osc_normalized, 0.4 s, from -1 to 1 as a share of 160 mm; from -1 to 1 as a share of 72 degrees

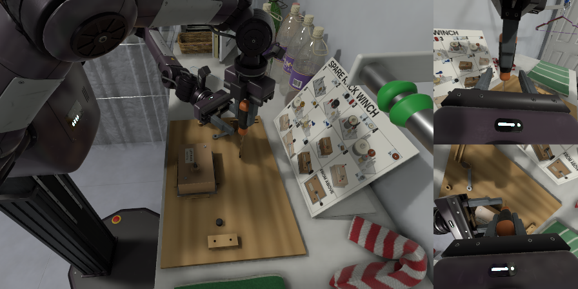R 523 0 239, 0 1 -100, 64 -77 0, 29. L 510 12 206, 64 -77 -7, -77 -64 0, 58. Base. Camera 411 -460 626, 6 69 -72, 100 -9 0

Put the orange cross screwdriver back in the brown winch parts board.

[0.000, 0.000, 0.000, 0.000, 0.000, 0.000, 1.00, 0.051, -0.064, 0.002, -0.001, 0.000, 0.003, -0.06, 0.000, 0.000, 0.000]
